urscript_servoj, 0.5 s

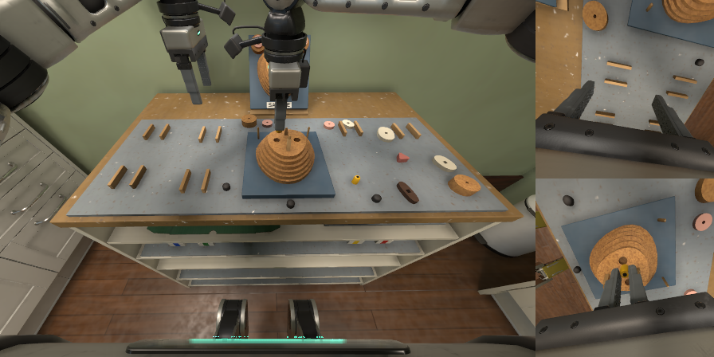R joints 111 15 -100 82 111 -89 -26, 462 -25 133, 0 0 -100, 100 2 0, 13. L joints 99 21 -79 58 90 -107 -52, 560 161 160, 0 0 -100, -100 0 0, 90. Torso joints 342. Base. Head 0 50. Camera 117 1 351, 64 0 -77, 0 -100 0
servoj([1.9384, 0.2556, -1.7383, 1.4241, 1.9343, -1.5586, -0.4537]) # right
rq_move(224) # right
servoj([1.7307, 0.3747, -1.3744, 1.0168, 1.5677, -1.8660, -0.9147]) # left
rq_move(47) # left
set_torso([0.342])
set_base([0.000, 0.000, 0.0000])
set_head([0.0012, 0.8723])

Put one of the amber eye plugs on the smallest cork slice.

servoj([1.9096, 0.2503, -1.7488, 1.4447, 1.9094, -1.5286, -0.4322]) # right
rq_move(255) # right
set_base([0.000, 0.000, 0.0004])
